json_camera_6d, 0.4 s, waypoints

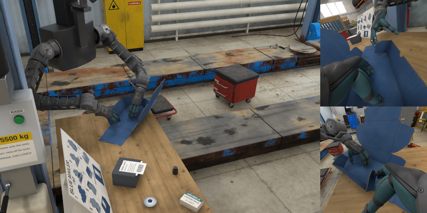R -316 60 1843, -18 40 90, 97 19 11, 96, tips 15 -12 123, 21 105 124, 4 106 126, -12 107 122. L -182 37 1988, -28 83 48, 5 -48 87, 73, tips 15 -4 125, 21 -91 126, 6 -94 125, -11 -95 121. Base. Camera 1879, 1 -86 -51
{"right": {"position": [-0.316, 0.060, 1.843], "rotation": [0.130, -0.896, 0.426, 0.975, 0.194, 0.111], "gripper": 0.096, "thumb": [0.015, -0.012, 0.123], "index": [0.021, 0.105, 0.124], "middle": [0.004, 0.106, 0.126], "ring": [-0.012, 0.107, 0.122]}, "left": {"position": [-0.182, 0.037, 1.988], "rotation": [-0.960, -0.266, -0.091, 0.051, -0.483, 0.874], "gripper": 0.073, "thumb": [0.015, -0.004, 0.125], "index": [0.021, -0.091, 0.126], "middle": [0.006, -0.094, 0.125], "ring": [-0.011, -0.095, 0.121]}, "base": [0.000, 0.000, 0.000]}

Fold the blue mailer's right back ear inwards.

{"right": {"position": [-0.275, 0.104, 1.767], "rotation": [0.240, -0.872, 0.427, 0.940, 0.318, 0.120], "gripper": 0.095, "thumb": [0.015, -0.012, 0.123], "index": [0.021, 0.106, 0.124], "middle": [0.004, 0.107, 0.125], "ring": [-0.012, 0.107, 0.122]}, "left": {"position": [-0.182, 0.043, 1.999], "rotation": [-0.959, -0.262, -0.112, 0.041, -0.515, 0.856], "gripper": 0.071, "thumb": [0.015, -0.005, 0.125], "index": [0.021, -0.091, 0.126], "middle": [0.004, -0.091, 0.126], "ring": [-0.013, -0.092, 0.122]}, "base": [0.000, 0.000, 0.000]}
